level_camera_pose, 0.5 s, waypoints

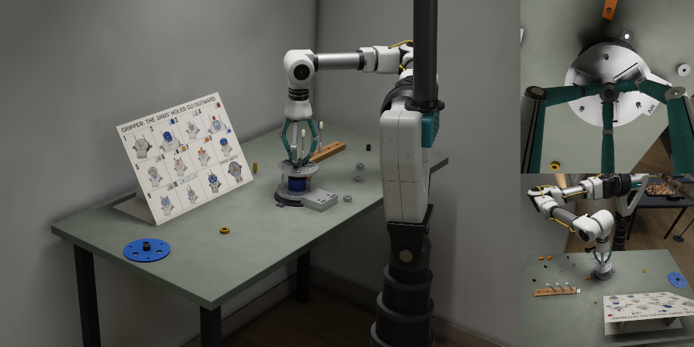R 116 930 2222, 0 100 0, 73 -1 -69, 20, tips 0 -14 198, 16 9 199, -14 9 199. Base. Camera 1043, 0 40 92, 100 -1 0
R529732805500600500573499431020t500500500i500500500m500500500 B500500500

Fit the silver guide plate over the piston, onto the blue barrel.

R529736805500600500573499431005t501516495i474487489m525488490
